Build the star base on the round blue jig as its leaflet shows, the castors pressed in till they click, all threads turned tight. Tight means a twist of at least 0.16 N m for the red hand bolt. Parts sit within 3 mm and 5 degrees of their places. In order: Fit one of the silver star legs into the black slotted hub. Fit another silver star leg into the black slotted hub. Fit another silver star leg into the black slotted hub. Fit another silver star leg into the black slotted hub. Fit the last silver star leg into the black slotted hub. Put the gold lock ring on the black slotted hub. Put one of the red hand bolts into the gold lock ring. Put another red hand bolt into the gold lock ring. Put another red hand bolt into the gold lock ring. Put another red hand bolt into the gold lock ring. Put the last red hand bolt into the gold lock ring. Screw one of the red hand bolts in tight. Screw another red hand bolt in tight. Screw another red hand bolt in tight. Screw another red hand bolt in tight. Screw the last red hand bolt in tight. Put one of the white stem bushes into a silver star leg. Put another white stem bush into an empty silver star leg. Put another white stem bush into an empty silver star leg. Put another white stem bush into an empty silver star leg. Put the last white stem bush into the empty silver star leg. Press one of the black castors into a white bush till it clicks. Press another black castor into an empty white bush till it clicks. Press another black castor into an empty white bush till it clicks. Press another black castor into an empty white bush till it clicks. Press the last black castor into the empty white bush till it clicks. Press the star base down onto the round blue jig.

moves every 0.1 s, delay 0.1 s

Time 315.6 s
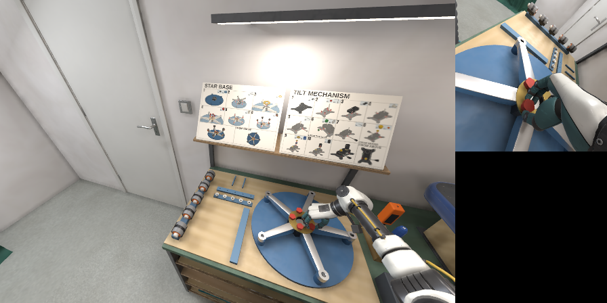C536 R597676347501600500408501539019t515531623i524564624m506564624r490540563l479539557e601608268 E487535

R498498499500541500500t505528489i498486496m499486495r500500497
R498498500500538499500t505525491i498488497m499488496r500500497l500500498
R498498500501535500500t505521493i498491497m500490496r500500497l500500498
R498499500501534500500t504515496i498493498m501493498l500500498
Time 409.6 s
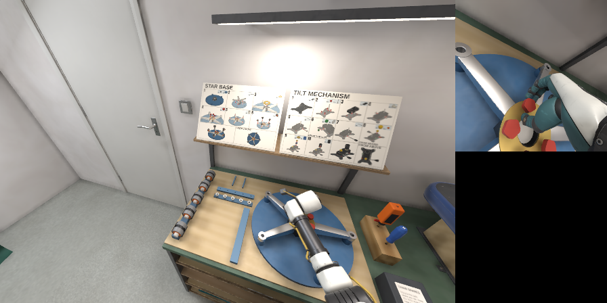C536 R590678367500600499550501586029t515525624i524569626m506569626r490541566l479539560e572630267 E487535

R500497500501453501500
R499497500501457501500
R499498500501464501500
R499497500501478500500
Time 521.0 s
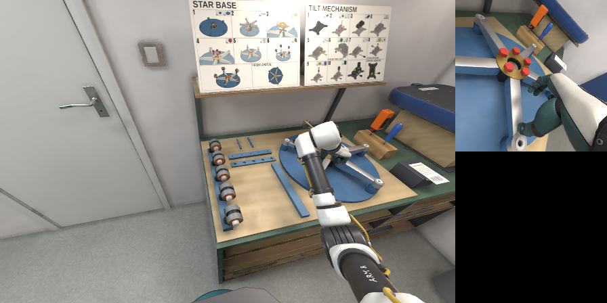C543 R605619365511599504593489536066t515506624i523587626m507588626r490541566l478539560e577613282 E487535

R447495516502502495500
R447495516502504494500
R449496516502507494500
R452496516502510494500
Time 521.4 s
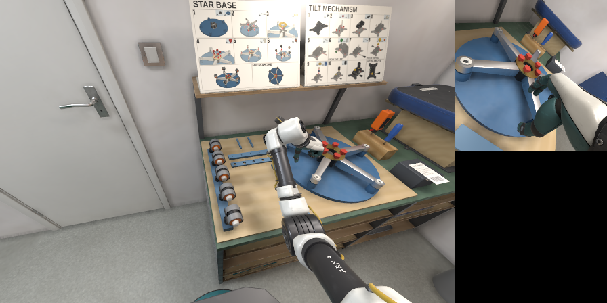C543 R584618372518598506593481532066t515506624i523587626m507588626r490541566l478539560e554614290 E487535

R461498513502509495500
R472499509501507496500
R486499504
hold
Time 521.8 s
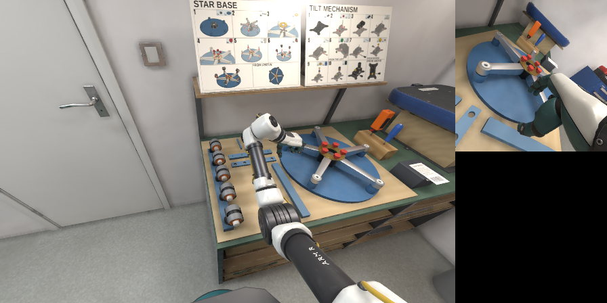C543 R570617377526597505594474521066t515506624i523587626m507588626r490541566l478539560e538609295 E487535

hold
hold
hold
R500499499
hold
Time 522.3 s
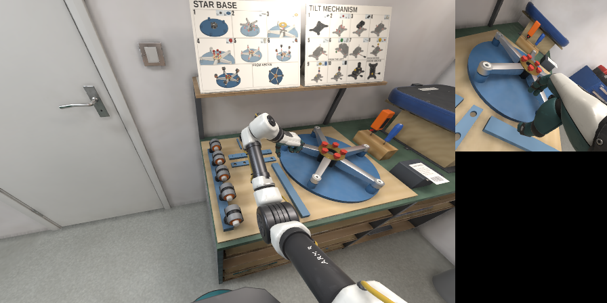C543 R570617377525597505594474521066t515506624i523587626m507588626r490541566l478539560e536609295 E487535

hold
hold
B500501500
B500506500
B499517500
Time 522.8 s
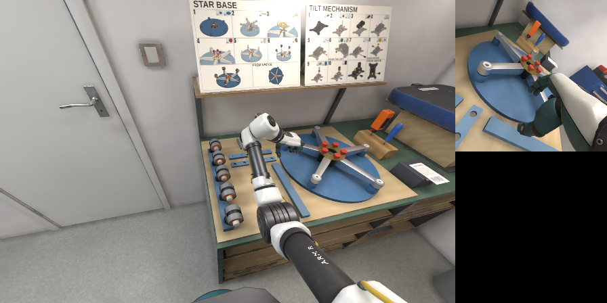C543 R570618377525597505594474521066t515506624i523587626m507588626r490541566l478539560e536609295 E487535

B499529500
B499542501
B498552501
B498560501
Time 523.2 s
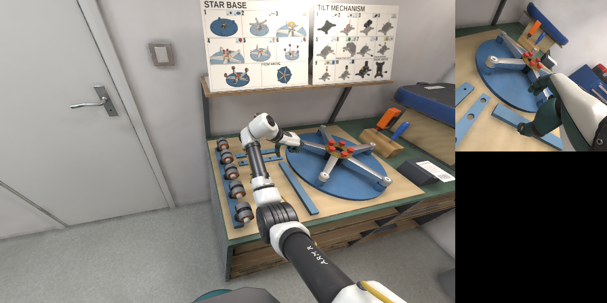C543 R569618377525597505594474521066t515506624i523587626m507588626r490541566l478539560e537609296 E487535

B498565501
B498567501
B497568501
B498566501
